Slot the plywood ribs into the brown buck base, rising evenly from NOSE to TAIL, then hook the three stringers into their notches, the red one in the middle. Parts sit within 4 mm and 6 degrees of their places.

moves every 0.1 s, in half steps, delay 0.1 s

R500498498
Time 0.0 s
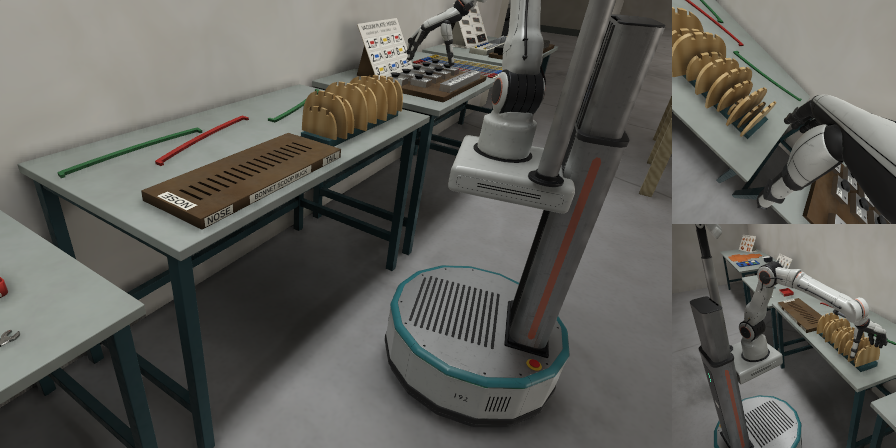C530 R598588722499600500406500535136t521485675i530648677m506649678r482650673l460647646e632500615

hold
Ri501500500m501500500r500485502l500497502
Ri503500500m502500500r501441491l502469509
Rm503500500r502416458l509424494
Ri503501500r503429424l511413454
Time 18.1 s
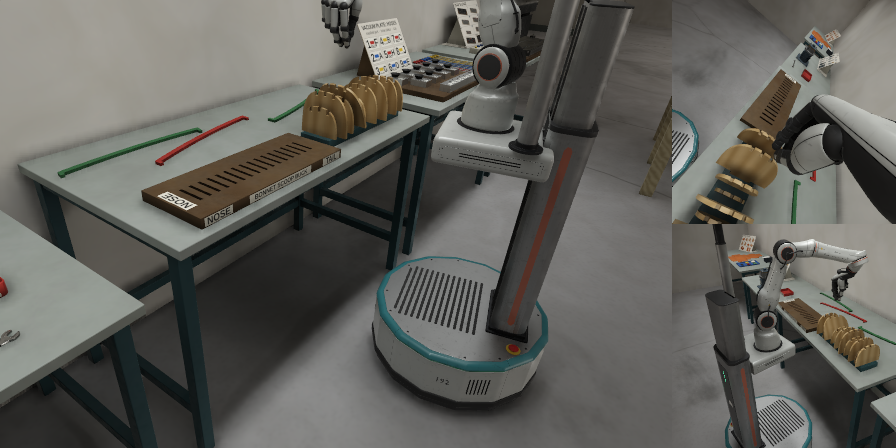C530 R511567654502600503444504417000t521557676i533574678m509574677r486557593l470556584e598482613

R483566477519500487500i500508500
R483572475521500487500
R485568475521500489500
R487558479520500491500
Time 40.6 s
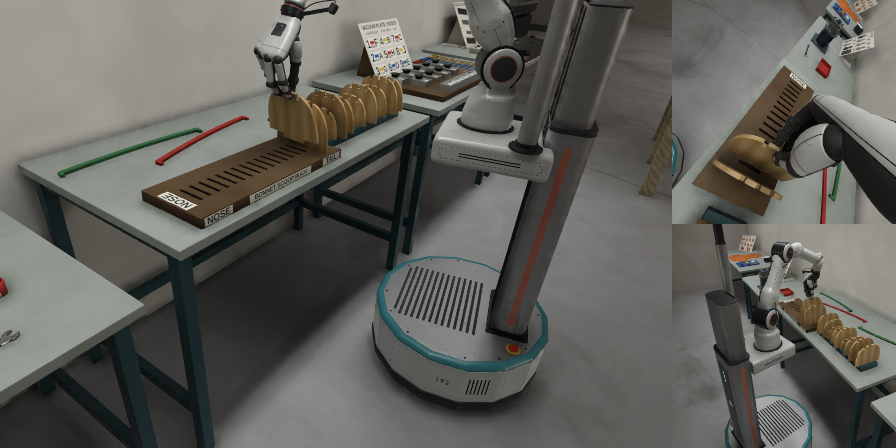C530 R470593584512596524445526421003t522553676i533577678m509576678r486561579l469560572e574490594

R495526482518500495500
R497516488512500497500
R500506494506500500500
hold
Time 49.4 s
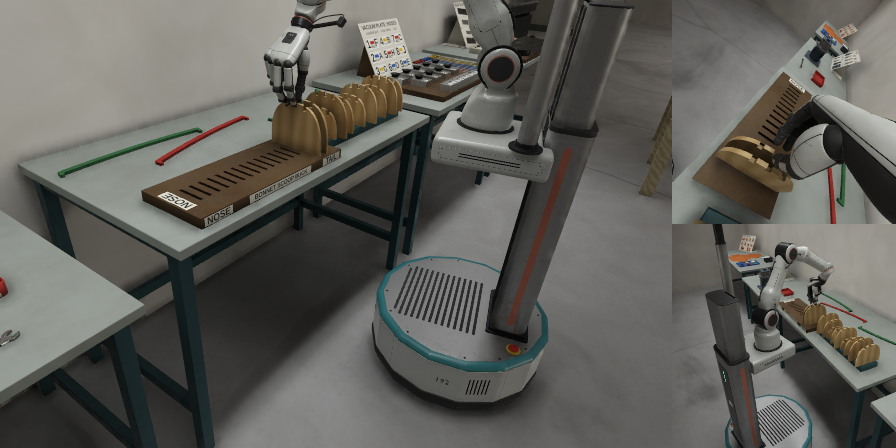C530 R474597594504600505447507416016t521548677i534585678m509585677r486558591l469556580e577489602

R531474550498502502500r500499502l500500503
R542484570
R550490579498502502500
R553496587496502502500l501499501
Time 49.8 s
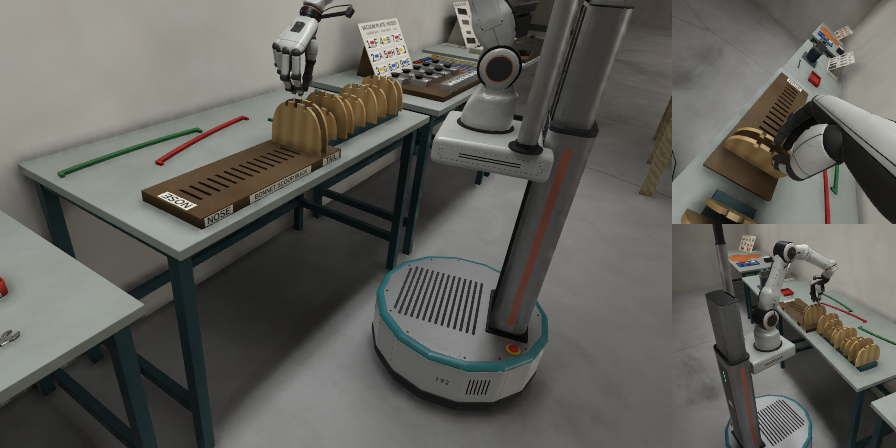C530 R480592604503600505446505416019t521547677i534586678m509587678r486557594l469556584e583486604

R553498589496502502500
R551502585
R548504577498502500500
R539512562
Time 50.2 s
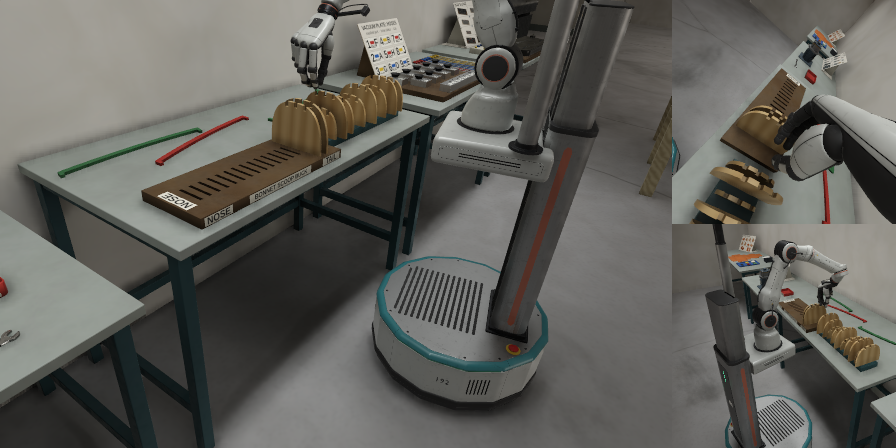C530 R490591624500600502445501417019t521547677i534586678m509587678r486557594l470555585e588484609

R531518548500500500500
R518522529
R509522512
R504514502
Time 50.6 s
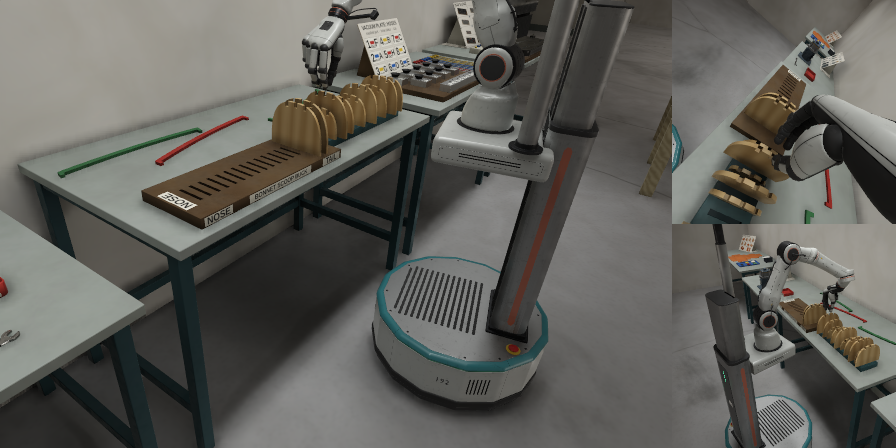C530 R497596635499600500444500417019t521546677i534586678m509587678r486557594l470555585e588486614

R502504500
hold
hold
hold
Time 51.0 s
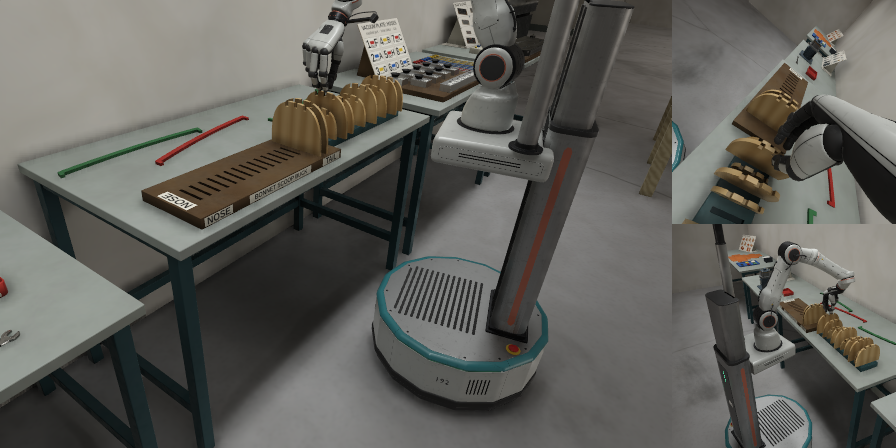C530 R497597635500600501444500417019t521547677i534586678m509587678r486557594l470555585e588486614

hold
hold
R502500498
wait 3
R502512498498502500500
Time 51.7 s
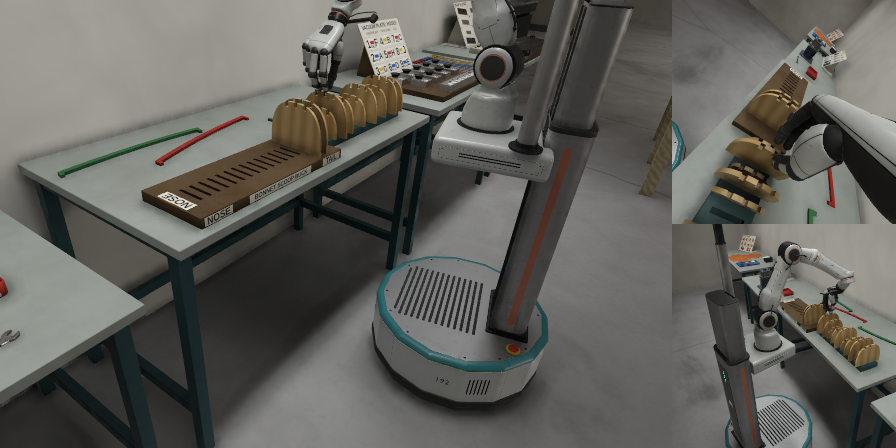C530 R497597635500600501444501417019t521547677i534586678m509587678r486557594l470555585e588486614

R502524496t500503500i500498500m500498500
R502526498t500506500i500496500m500496500
R502520500i500496500m500496500
R502510500t500505500i500496500m500495500
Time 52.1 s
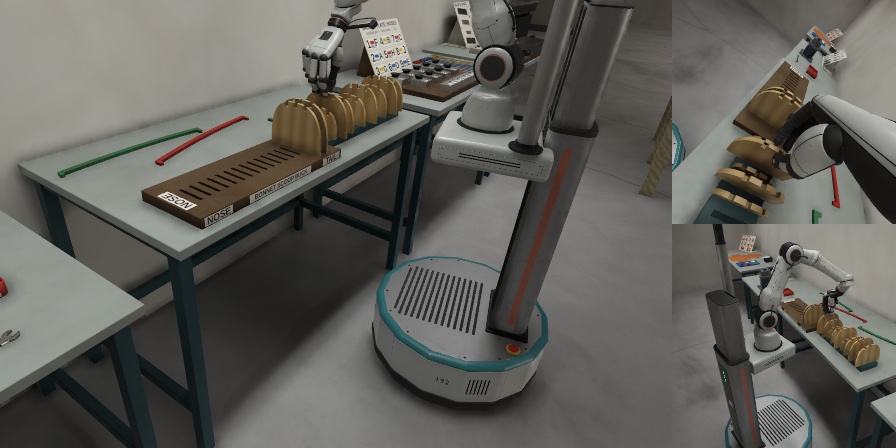C530 R497602635500600500443500418012t521550677i534584678m509584678r486557594l470555585e586487615

Rt500505500i500496500m500496500
Rt500505500i500496500m500495500
Rt500500499i500495500m499500500
Rt501505498i499499499m500499499
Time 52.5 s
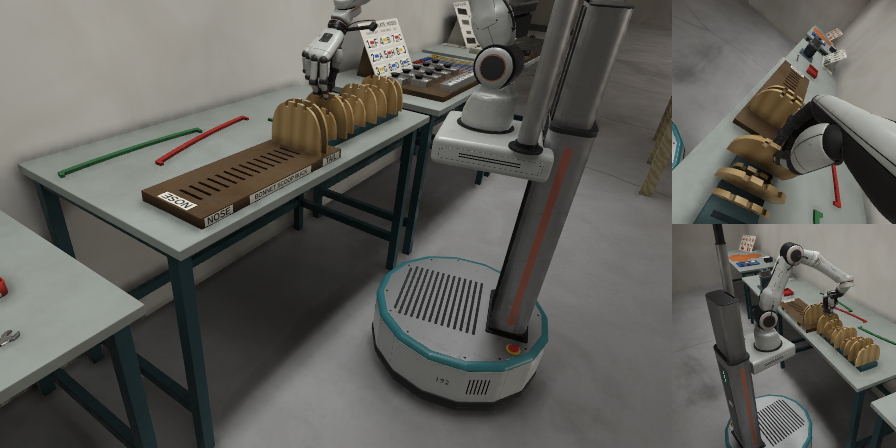C530 R497603635500600500443500418005t521554678i534580678m509580678r486557594l470555585e586487615

Rt501511496i499497498m500496498r500501497l500501497
R502496500t502517495i498495498m500494497r500500496l501500496
R502484500i499493498m499493497r500500496l501501496
R502468500r500500496l501501496
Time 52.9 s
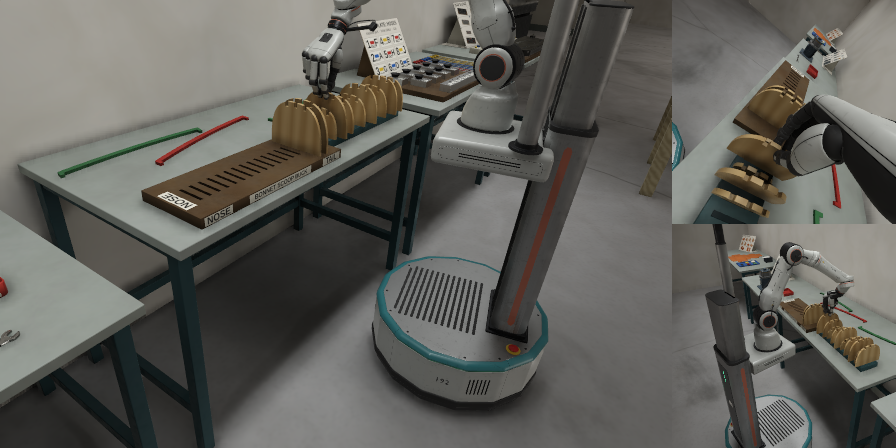C530 R497603635500600500443500418003t521556676i534580678m509580678r486557591l470556582e586487615

R502450500r499500496l501501496
R502438500i498493497r499500496
R502424500r500501496l500501497
R500412498r500501496l500501497
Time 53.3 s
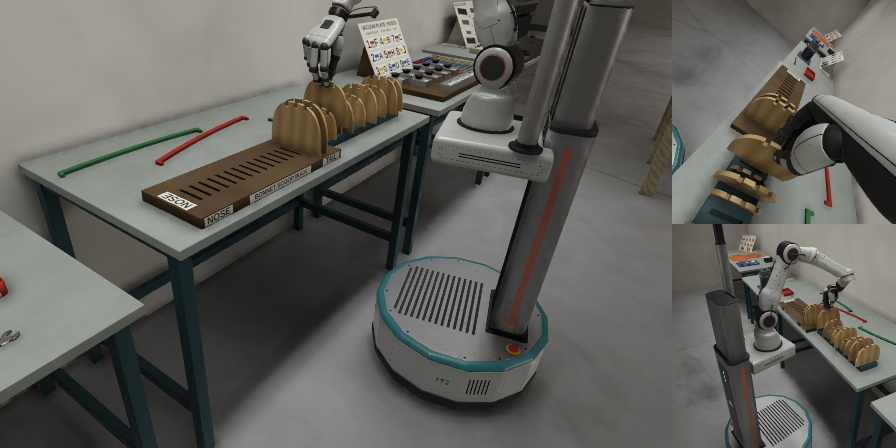C530 R497591635499600500443500418003t521556676i534580678m508580678r486557586l470557577e589485613

R495404490
R489402477r499501497l500501497
R478410457502500498500
R469422442
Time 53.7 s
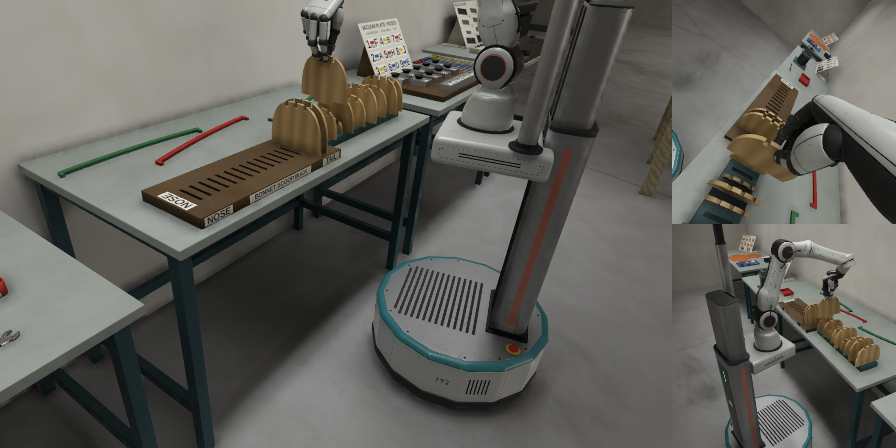C530 R495571631499600500443500418003t521556676i533580678m508579678r486558582l470558574e595482609

R462438428502500498500r500502498l500501499
R455446418502500500500
R451452413502500500500
R453460412502500500500r500502499
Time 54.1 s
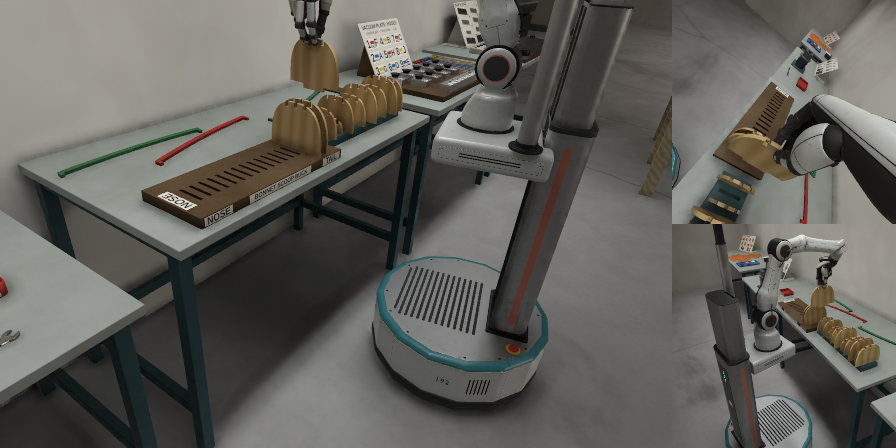C530 R485557614501600503443503418003t521556676i533580678m508579678r486560580l469560572e595481604

R455472414502500500500
R455482418
R460502428500500502500
R469524442500500502500
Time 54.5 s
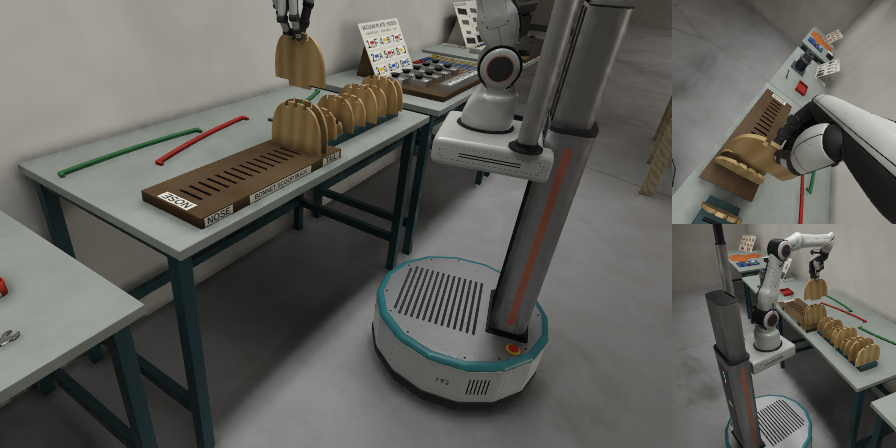C530 R474553594502600505444506418003t521556676i533580678m508579678r486561579l469560572e588483599

R477552455500500502500
R482572463500500502500
R486590473
R491594480500500502500
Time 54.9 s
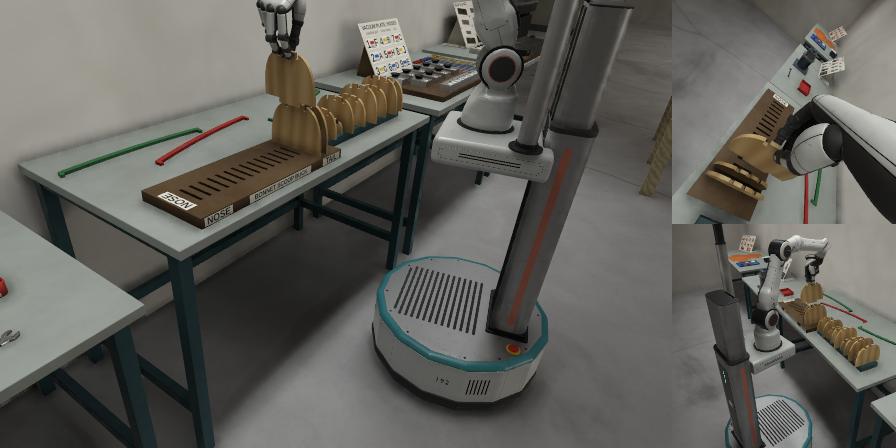C530 R469568585503600506444507418003t521556676i533580678m508579678r486561579l469560572e583485597

R495590484502500502500
R495576488504500500500
R498558492508500498500
R498544492512500497500
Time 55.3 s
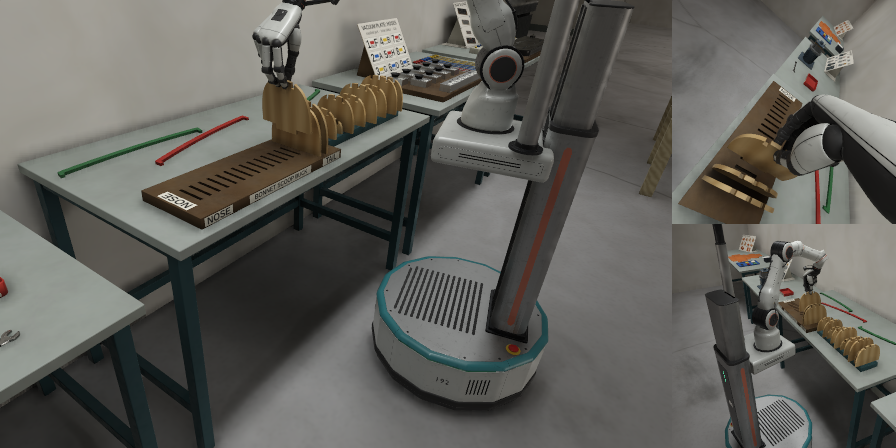C530 R468584582505600509444510418003t521556676i533580678m508579678r486561579l469560572e579487596

R497536486518500495500
R495536478522500491500
R493536476524500491500
R493534478522500493500
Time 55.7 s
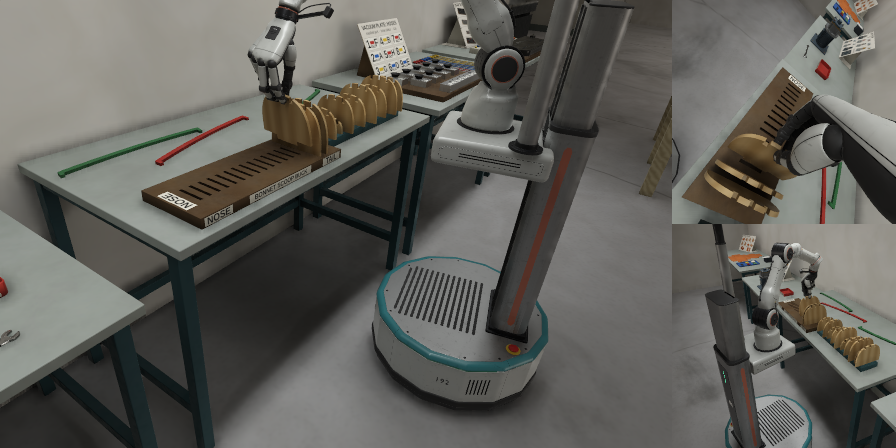C530 R467593579511597522445525420003t521556676i533580678m508579678r486561579l469560572e573490593

R495524484516500495500
R497514490512500497500
R500506494
R502500498502500500500
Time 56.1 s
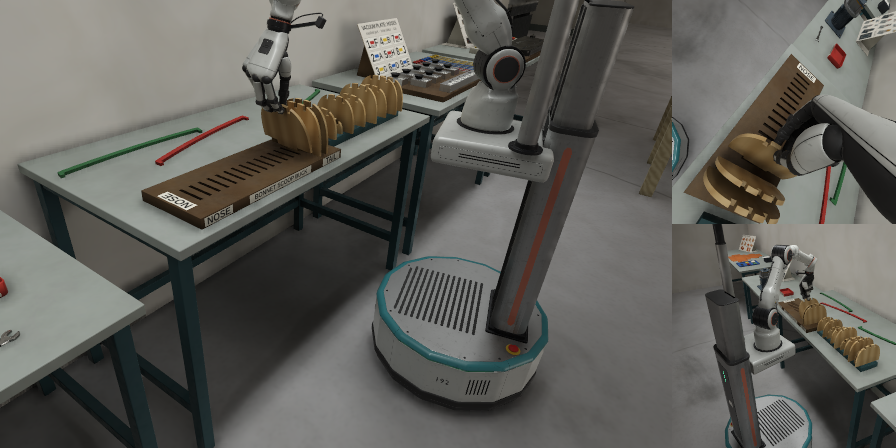C530 R465599576515593533446536424003t521556676i533580678m508579677r486561579l469560572e568494589

hold
Rt501513496
hold
hold
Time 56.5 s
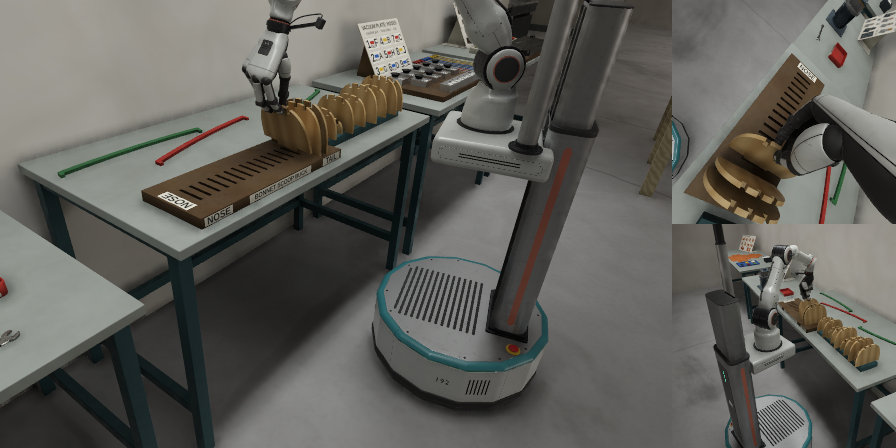C530 R465599576515593534446536424003t521556676i533580678m508579677r486561579l469560572e567494589

hold
hold
R504498502
hold
hold
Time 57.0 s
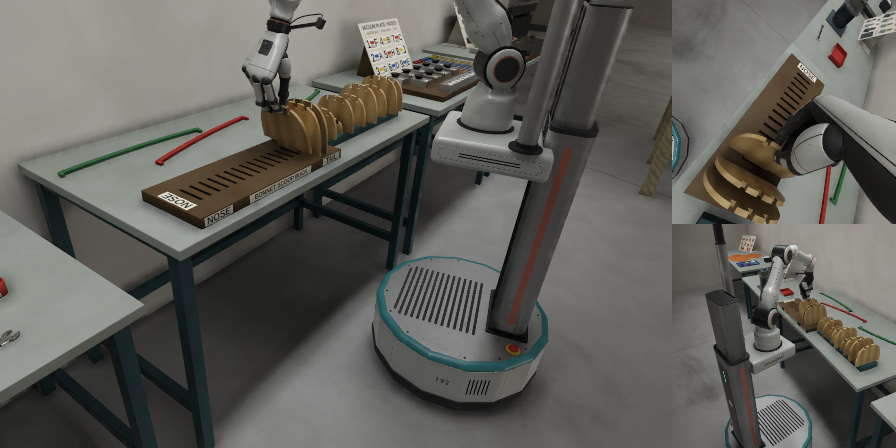C530 R465599576515593533446536424003t521555676i533580678m508579677r486561579l469560572e568494589

R502496502
hold
R502498502502498500500
R504502502506496498500
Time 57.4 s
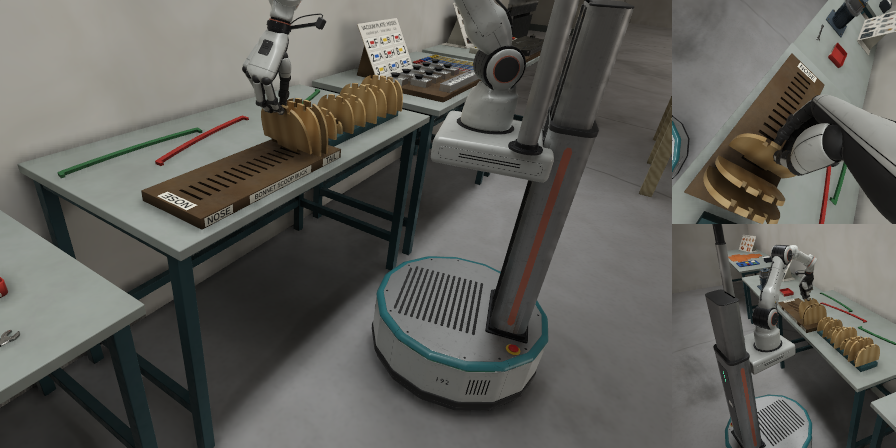C530 R465599576515593534446536424003t521555676i533580678m508579677r486561579l469560572e568494589

R504506500510494493500
R504508500508496496500
R502506500
R504504502
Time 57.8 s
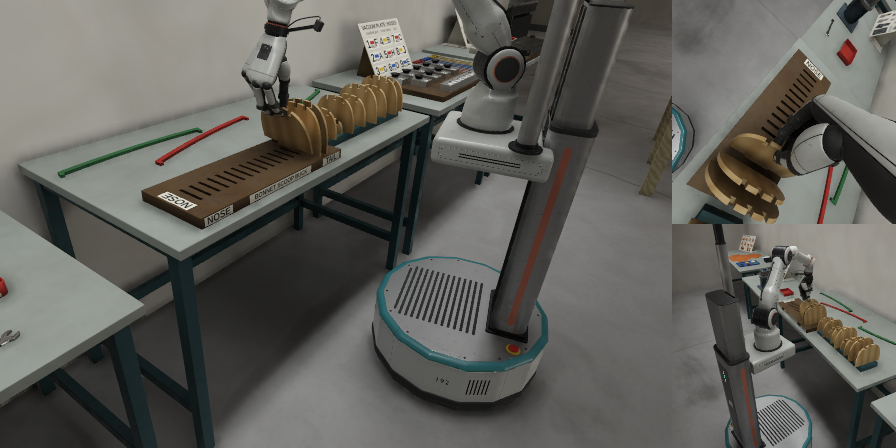C530 R466601576516591539449542424003t521555677i533580678m508579677r486561579l469560572e566496587

R502504502
R502504502
R502504500
R502504500
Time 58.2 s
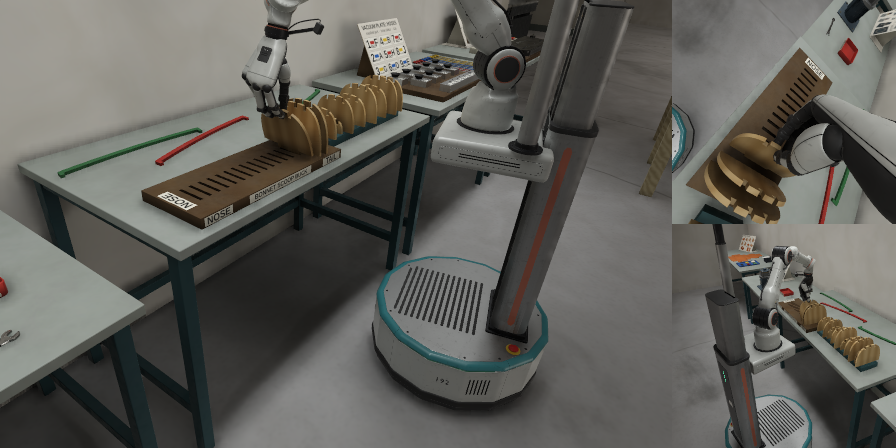C530 R466602576516591539449542424003t521555677i533580678m508579677r486561579l469560572e565496587

R502496502
hold
hold
hold
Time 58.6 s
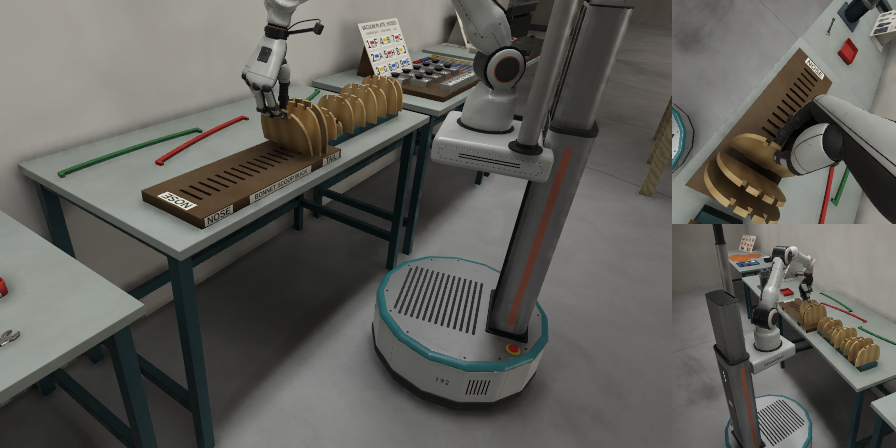C530 R465602576516591539449541424003t521555677i533580677m508579677r486561579l469560572e565496587

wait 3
R504496502
R506494502496500502500
R506494504492500506500
R508494508488500509500
R511496509488500509500
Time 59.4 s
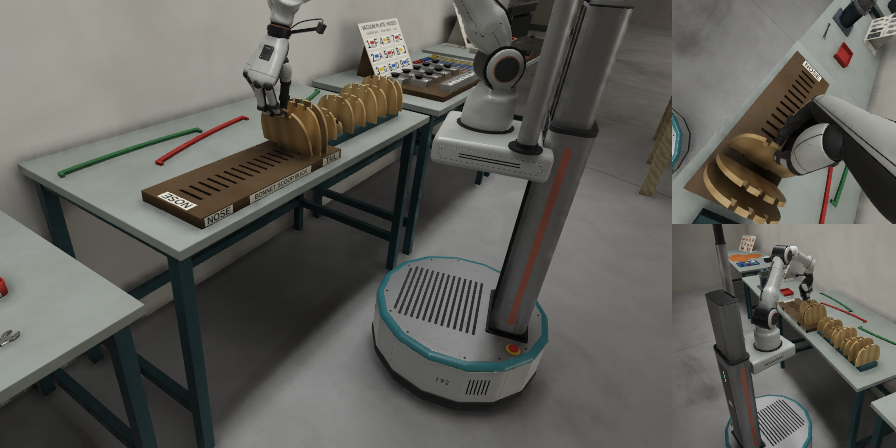C530 R466602576514593535448537423003t521555677i533580677m508579677r486561579l469560572e567495588

R511494509490500507500
R513496509492500504500
R513496509492500504500
R513496511492500504500
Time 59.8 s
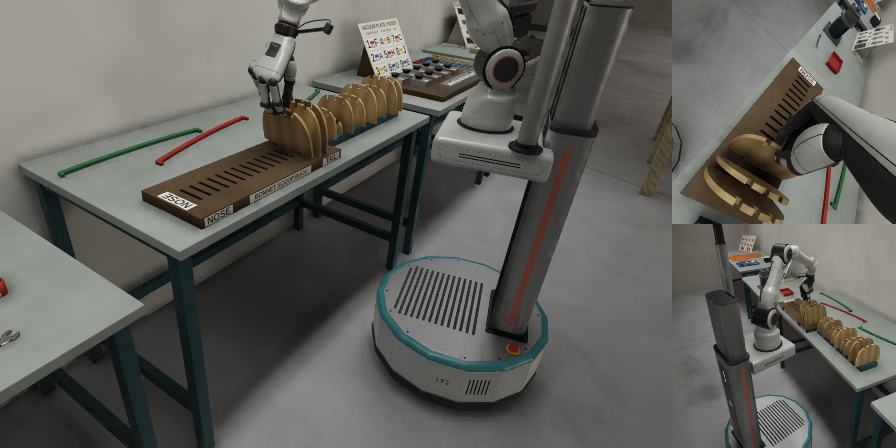C530 R468601578509596528447528420003t521555676i533580677m508579677r486561579l469560572e572491591

R511496511492500504500
R511496509492500504500
R511498511492500502500
R509498512492500502500
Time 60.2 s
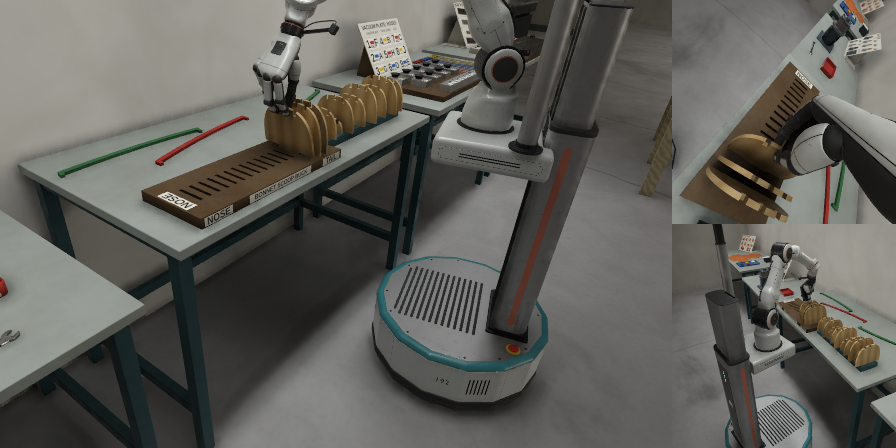C530 R469601580506597522446522419003t521555676i533580677m508579677r486561579l469560572e574489593

R509498512490500503500
R509498512492500500500
R509500514492500500500
R505502514492500500500
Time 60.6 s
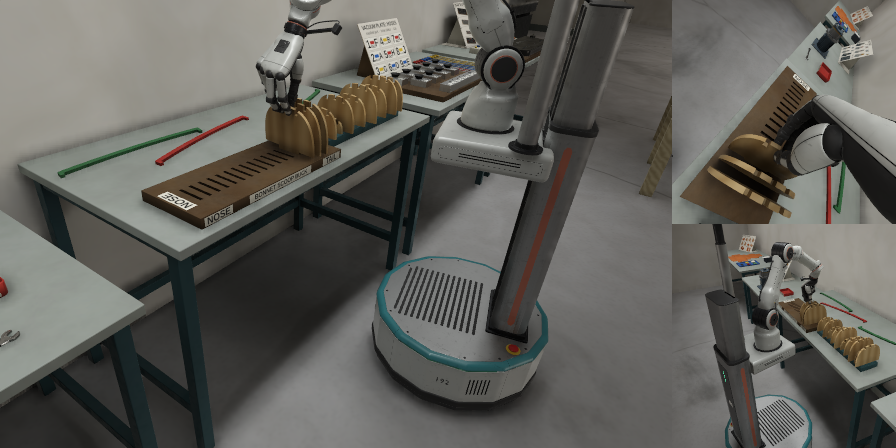C530 R470601582504598517446517418003t521555676i533580678m508579677r486561579l469560572e575489595

R505502514492500498500
R503502512492500498500
R503502514494500500500
R505502514494500500500
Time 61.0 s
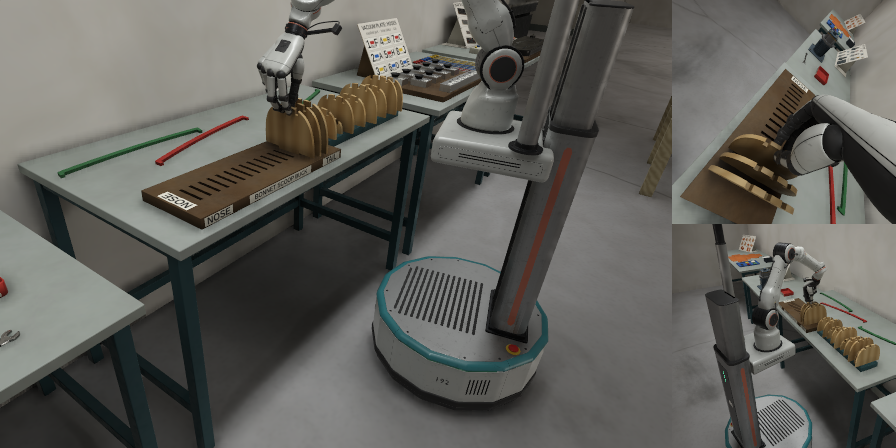C530 R470602584505599511446512417003t521555676i533580678m508579677r486561579l469560572e574490597

R505502512494500500500
R505502512496500500500
R505504512496500500500
R505502510496500502500
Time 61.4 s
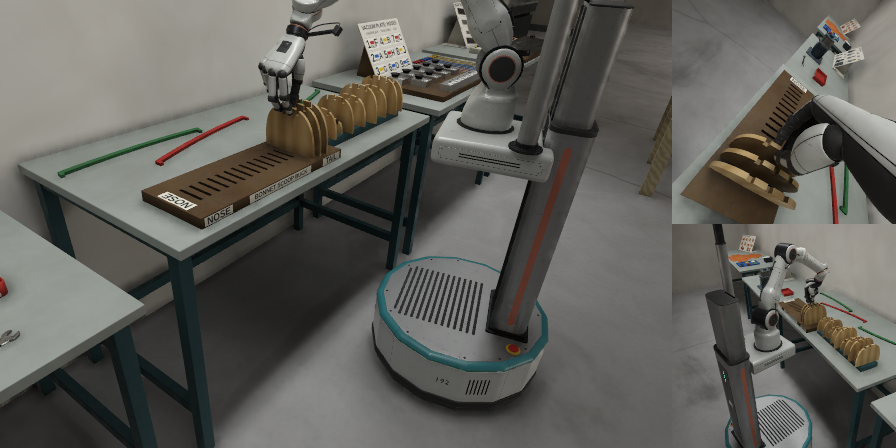C530 R471603587504600508446509416003t521555677i533580678m508579677r486561579l469560572e574490599

R504500506
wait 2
R502500500t500509497i500496499m500496498
Rt500502500i500499500m500499500
Rt500499500i500501500m500501500
